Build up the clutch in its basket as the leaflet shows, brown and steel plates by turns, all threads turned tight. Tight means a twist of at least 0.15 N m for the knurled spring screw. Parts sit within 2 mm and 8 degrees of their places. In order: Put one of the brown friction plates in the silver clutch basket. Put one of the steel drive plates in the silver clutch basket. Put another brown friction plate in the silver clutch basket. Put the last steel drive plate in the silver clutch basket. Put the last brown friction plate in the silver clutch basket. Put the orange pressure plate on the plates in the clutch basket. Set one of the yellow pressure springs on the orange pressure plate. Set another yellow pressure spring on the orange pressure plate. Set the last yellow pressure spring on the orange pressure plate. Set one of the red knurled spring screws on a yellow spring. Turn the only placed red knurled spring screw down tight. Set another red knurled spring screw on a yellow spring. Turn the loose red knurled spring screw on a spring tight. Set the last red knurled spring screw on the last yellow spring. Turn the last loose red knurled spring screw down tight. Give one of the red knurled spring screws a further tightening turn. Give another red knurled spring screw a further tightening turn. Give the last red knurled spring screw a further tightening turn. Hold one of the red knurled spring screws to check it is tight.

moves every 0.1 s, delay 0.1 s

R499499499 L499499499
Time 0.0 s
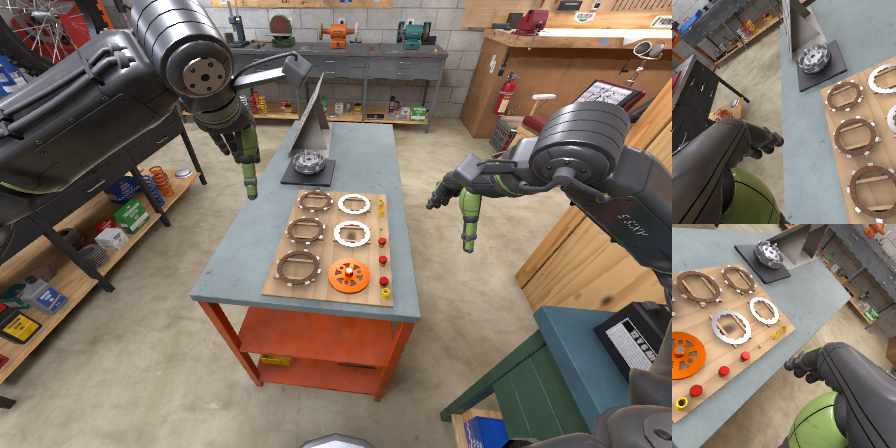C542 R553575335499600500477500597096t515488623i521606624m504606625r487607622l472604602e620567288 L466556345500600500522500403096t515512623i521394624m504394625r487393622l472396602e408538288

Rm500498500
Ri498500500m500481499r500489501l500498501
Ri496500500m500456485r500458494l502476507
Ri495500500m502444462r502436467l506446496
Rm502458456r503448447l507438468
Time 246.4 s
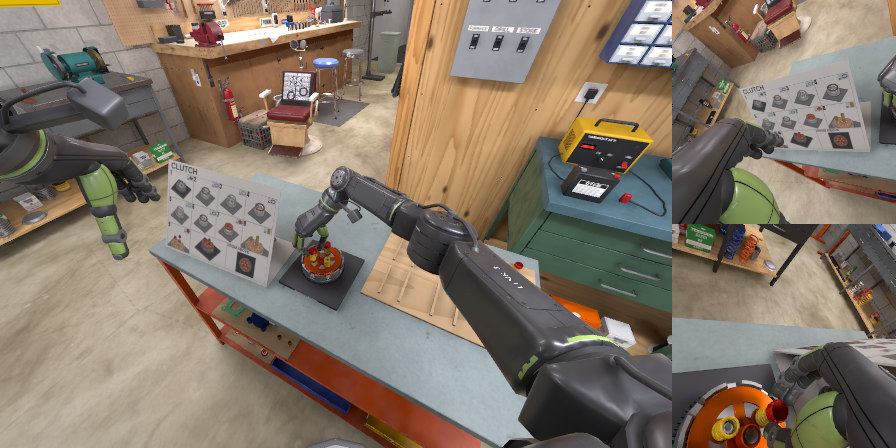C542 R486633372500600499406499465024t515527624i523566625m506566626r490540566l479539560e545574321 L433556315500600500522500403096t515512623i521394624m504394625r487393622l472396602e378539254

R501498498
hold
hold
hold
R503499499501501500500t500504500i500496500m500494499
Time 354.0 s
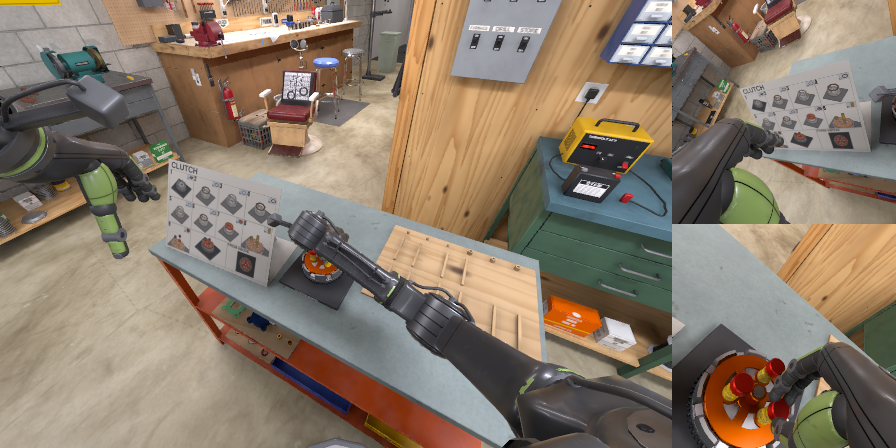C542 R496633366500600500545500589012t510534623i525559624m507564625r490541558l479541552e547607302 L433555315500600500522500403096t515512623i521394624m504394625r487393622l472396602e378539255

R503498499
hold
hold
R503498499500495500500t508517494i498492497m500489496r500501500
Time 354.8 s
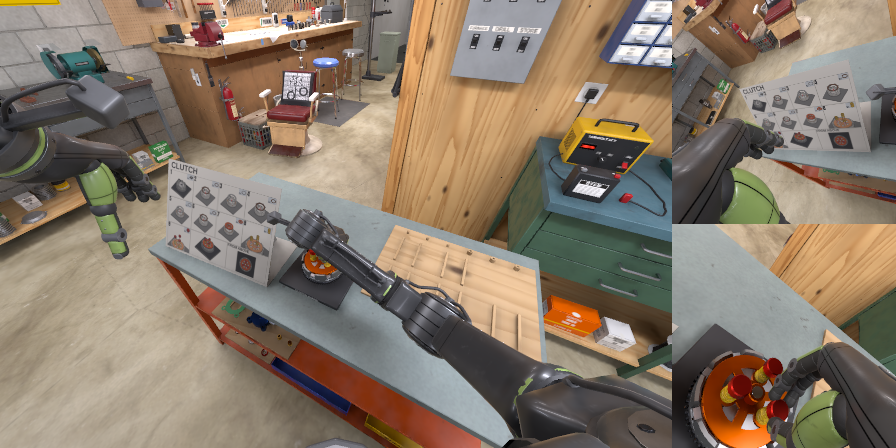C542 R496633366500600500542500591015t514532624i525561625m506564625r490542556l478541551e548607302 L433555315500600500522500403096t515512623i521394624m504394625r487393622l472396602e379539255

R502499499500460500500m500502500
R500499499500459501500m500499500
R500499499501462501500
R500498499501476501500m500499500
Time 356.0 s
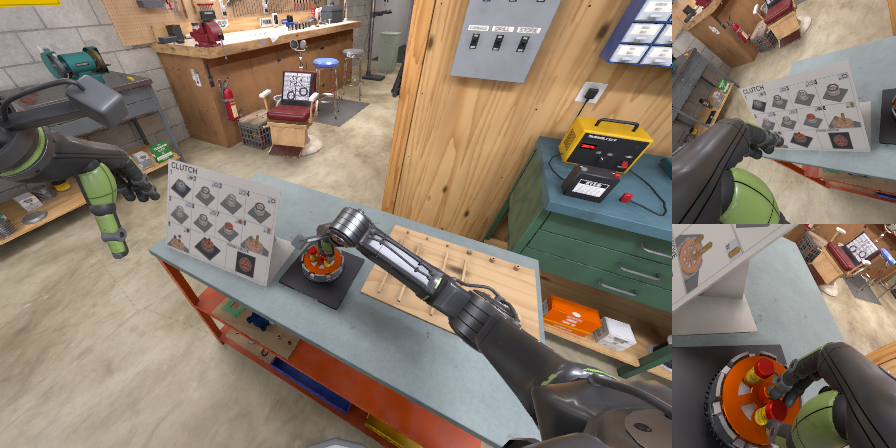C542 R496633366500600500466500594017t514531625i524563626m507563626r490540565l479538560e567606303 L433555315500600500522500403096t515512623i521394624m504394625r487393622l472396602e378539255

Rt502518494i498490496m500491496r500500498l501501498
Rt503528488i497484494m499484493r500500497l501500497
Rt504530487i497483494m499483493l501500497
Rr500500497l501500497
Rr500500497
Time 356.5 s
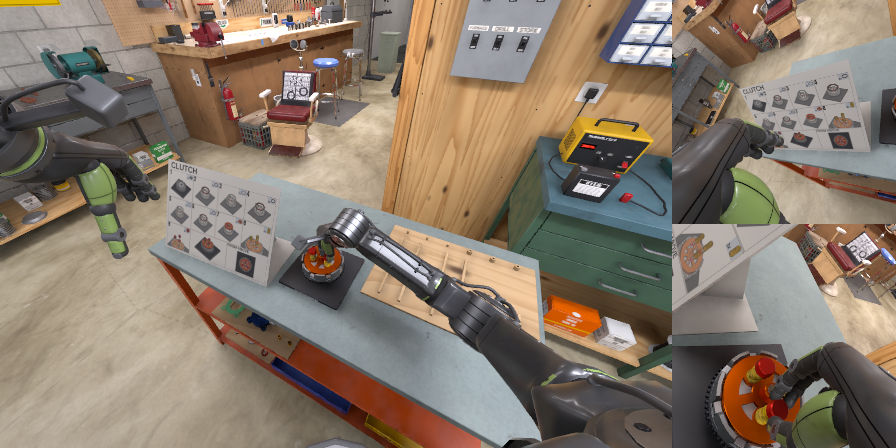C542 R496634365500600500466500594013t514534624i524561625m507562625r490540563l479539557e567606303 L433555315500600500522500403096t515512623i521394624m504394625r487393622l472396602e378539255

R501499499500501500500l500500498
R501499499500507500500r500500497l500500498
R501499499500514500500e490500501
R501499499500518500500r500501497l500501498
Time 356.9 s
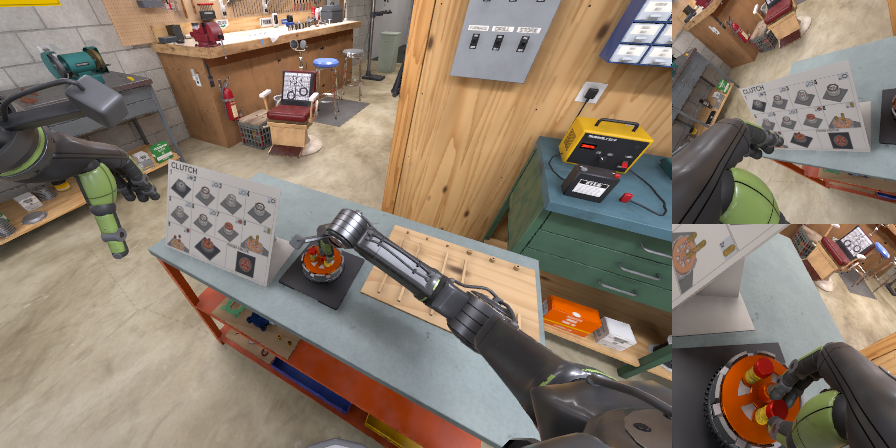C542 R496634365500600500472500596013t514534624i524561625m507562625r490540560l479539554e567607302 L433555315500600500522500403096t515512623i521394624m504394625r487393622l472396602e378539255

R501499499500519500500
R501499499499519500500
R502499499499519500500t509529487m498482492r500501498l500501498
R502499499500519500500
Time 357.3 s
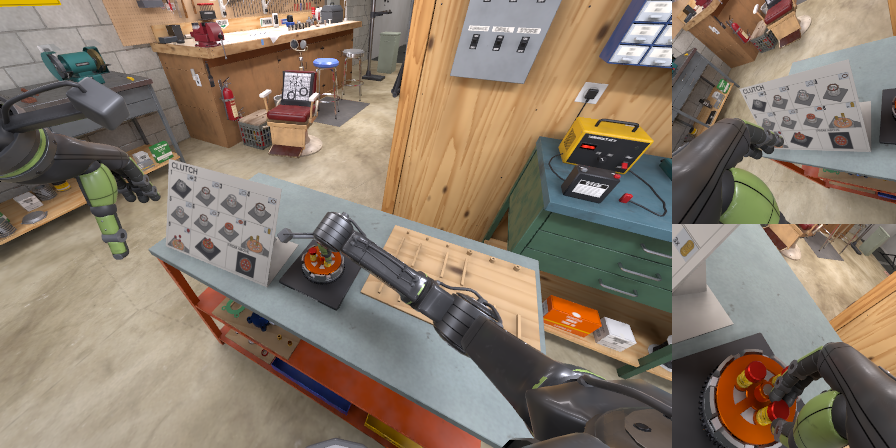C542 R496634366500600500499500600012t509534623i524559625m508564626r490541558l478540552e561608302 L433555315500600500522500403096t515512623i521394624m504394625r487393622l472396602e378539255

R503499499500520500500t513529487i497487495m498481491r500501499
R503499499499520500500
R503498499499520499500t515529487r499502499l500501500
R503498499499519499500
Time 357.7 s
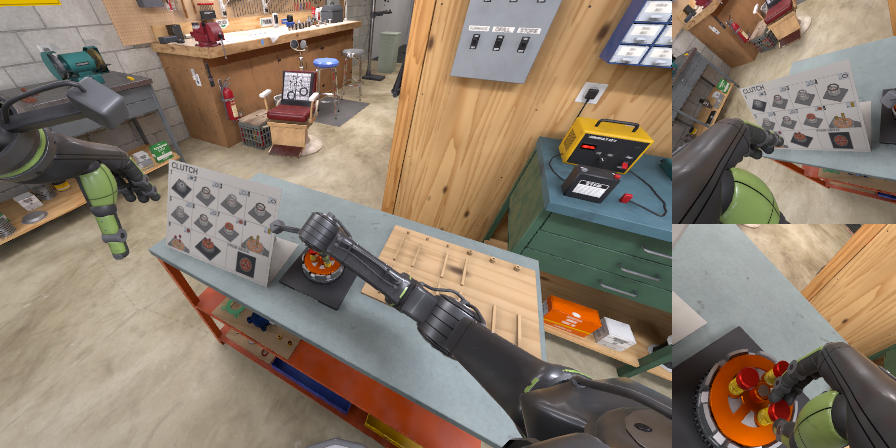C542 R496634366499600500527500596012t508535623i524558625m508564626r490542556l478541551e553608302 L433555315500600500522500403096t515512623i521394624m504394625r487393622l472396602e378539255

R504498499500519500500t516529487m497479490
R504498498500520500500e483494503
R504498498499519499500t517529487
R503498498499512499500
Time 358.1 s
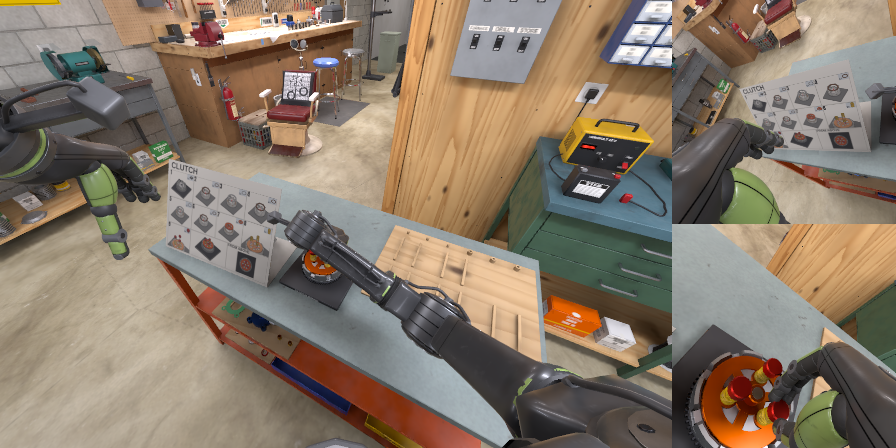C542 R496634366500600500552500585012t508535623i525559625m510564626r489543556l478542551e546607302 L433556315500600500522500403096t515512623i521394624m504394625r487393622l472396602e378539254

Rt519529486i496487494m495479489
hold
hold
Rt509516495i498492498m499489496
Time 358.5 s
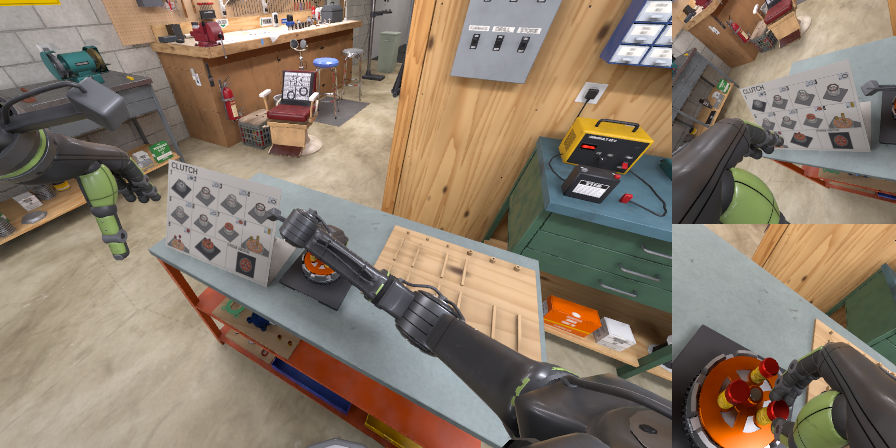C542 R496634366500600500558500582012t510534623i524560625m507563625r489543556l478542551e543606302 L433556315500600500522500403096t515512623i521394624m504394625r487393622l472396602e378539254

Rt498500500i501499500m501500501
Rt497498500i501501500m501503501
Rt498496500i500503500m502505500
Rt500493500i500506499m501507499r500499502l500499501
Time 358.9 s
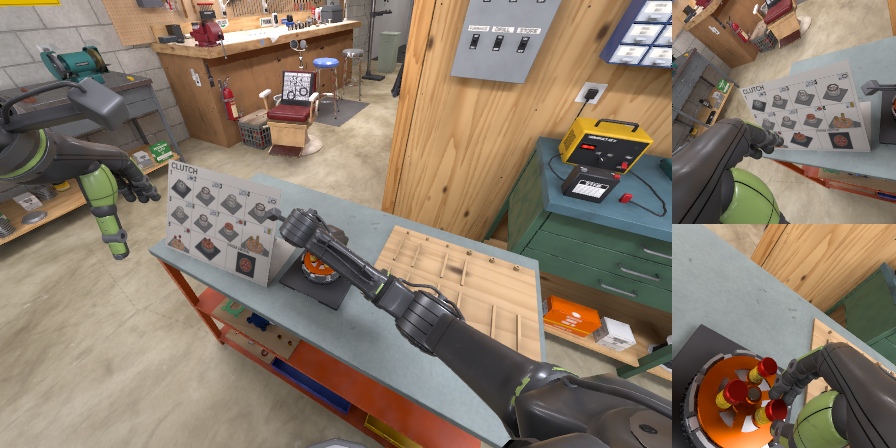C542 R496634366500600500558500581017t509532624i525562626m508565626r489543556l478542551e543606302 L433556315500600500522500403096t515512623i521394624m504394625r487393622l472396602e378539255

Rt504493500i499506499m499504499r501496503l501498505
Rt505496501i499505500m498500500r500499505l500499503
Ri499502501m498498500r500499504l501498505
R501496500t503500501r500500506l500500503
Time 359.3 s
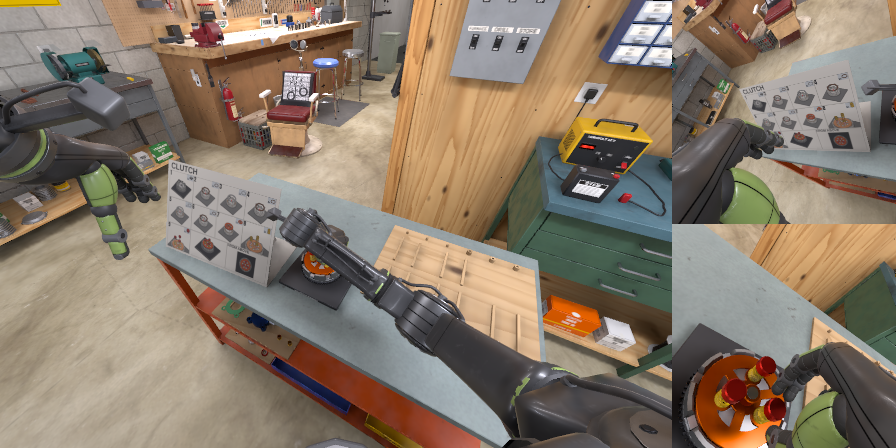C542 R496634366500600500558500581029t513525624i524569625m508569626r490541560l478541554e543606303 L433556315500600500522500403096t515512623i521394624m504394625r487393622l472396602e378539255

R501490500500498501500t502500500m499499500r500499505
R501486500500493501500i500499500r500500504l501500502
R501488500500488500500r500500502l501500501
R501492502500484500500
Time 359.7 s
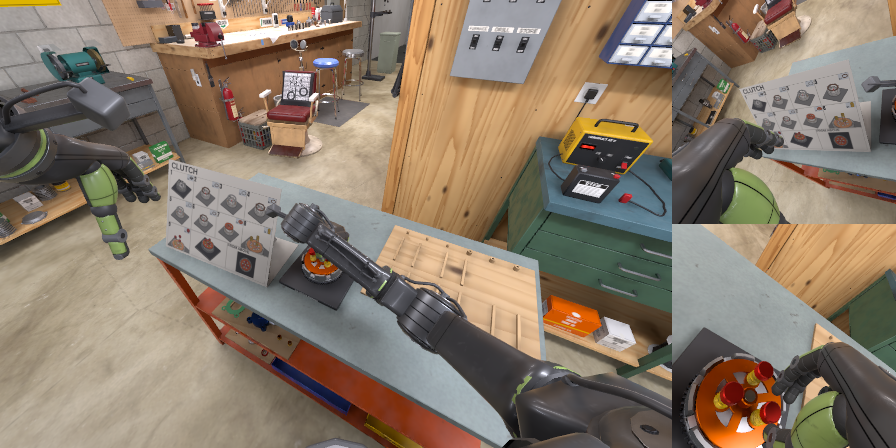C542 R496630366500600499553501585028t515526624i524568626m507568626r490540565l478540558e544606303 L433556315500600500522500403096t515512623i521394624m504394625r487393622l472396602e378539255

R502496505501482500500l500499501
R501498506501482500500
R501499507500482500500
R501498507500482500500l501500501
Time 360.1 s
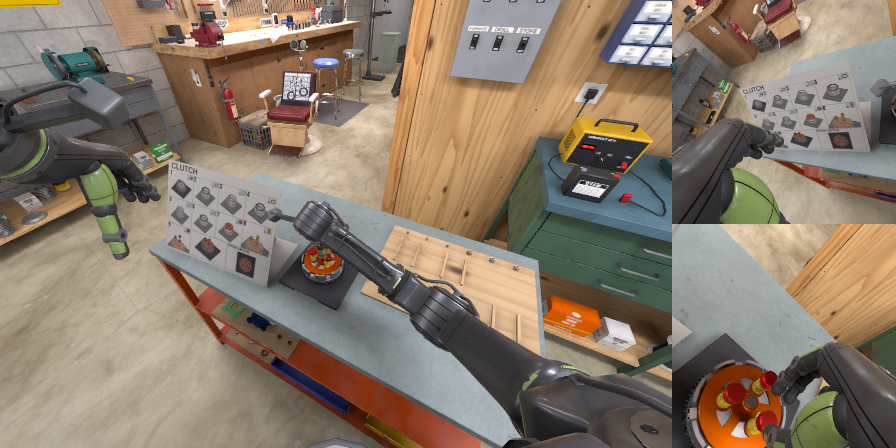C542 R496629368501600500529500596028t515526624i524568626m507568626r490540566l478539559e550605304 L433556315500600500522500403096t515512623i521394624m504394625r487393622l472396602e378539255

R501498507500483501500
R501499508500483501500
R501499508501482500500
R501499507501482500500
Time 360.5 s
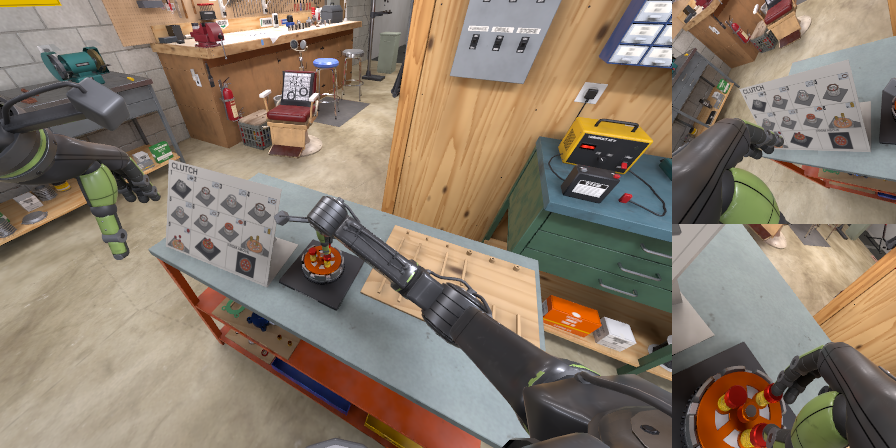C542 R496629372500600499503501600028t515526624i524568626m507568626r490540566l479539559e555605305 L433556315500600500522500403096t515512623i521394624m504394625r487393622l472396602e378539255

R501499507500483501500
R501499507500483501500
R501499507500482500500
R501499507500482500500
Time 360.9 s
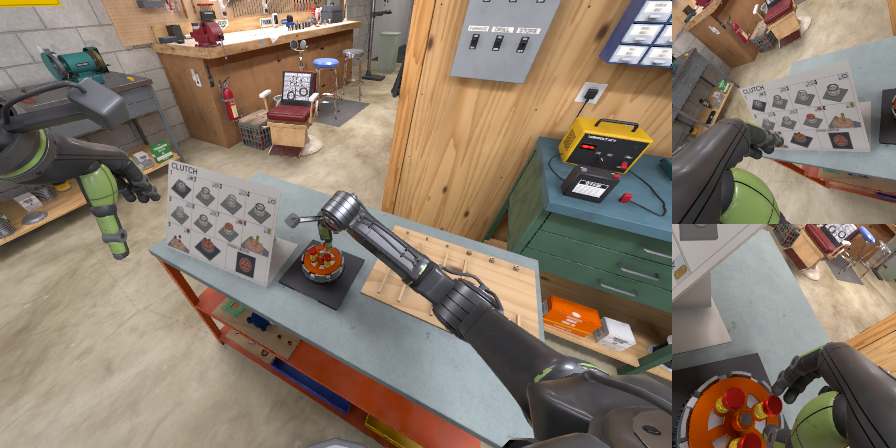C542 R496629375500600499476501597028t515526624i524568626m507568626r490540566l479539559e560603307 L433556315500600500522500403096t515512623i521394624m504394625r487393622l472396602e378539255

R501501506501483500500
R501503503501484501500
R501506500500485501500
R502509499500490500500
